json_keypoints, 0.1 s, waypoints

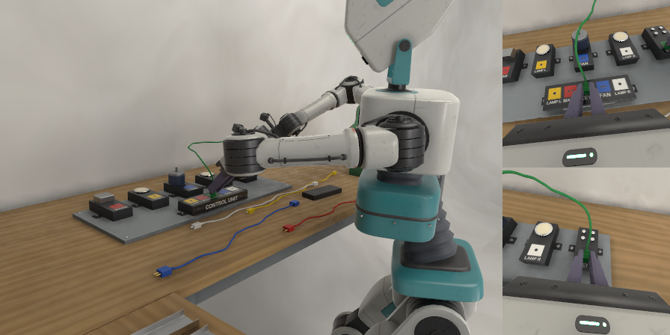R 563 -341 66, 66 -28 -70, -40 -92 -1, 15. L 569 -50 66, 65 -29 -70, -40 -92 0, 15. Base. Camera 54 1158 474, 30 -92 -25, -95 -32 3
{"right": {"points": [484.1, -307.4, 149.8, 570.0, -325.0, 66.2, 556.1, -357.0, 65.9]}, "left": {"points": [490.3, -15.2, 150.2, 561.7, -65.9, 66.4, 575.7, -34.0, 66.3]}, "base": [0.0, 0.0, 0.000]}

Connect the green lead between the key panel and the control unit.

{"right": {"points": [485.8, -308.2, 141.7, 564.1, -330.6, 53.0, 556.1, -349.1, 52.9]}, "left": {"points": [492.2, -15.5, 141.7, 561.8, -57.4, 52.8, 569.8, -39.1, 52.7]}, "base": [0.6, 0.1, 0.000]}
